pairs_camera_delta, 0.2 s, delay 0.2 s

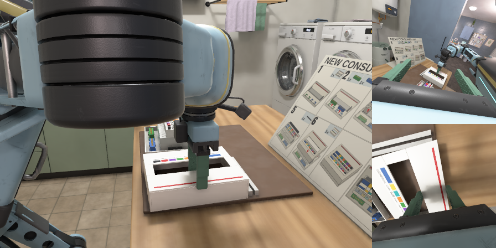R 23 101 561, 0 94 33, 21 32 -92, 58. L -118 -299 855, 58 33 -74, -81 13 -58, 110. Base. Camera 344, -1 -94 -33

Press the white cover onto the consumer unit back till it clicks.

R: position x=+0 y=-40 z=-12 rotation rx=+0.0 ry=-0.4 rz=-0.2 grip=-9 | L: position x=+0 y=+0 z=+0 | base forward=+0 left=+0 turn_left=+0.0
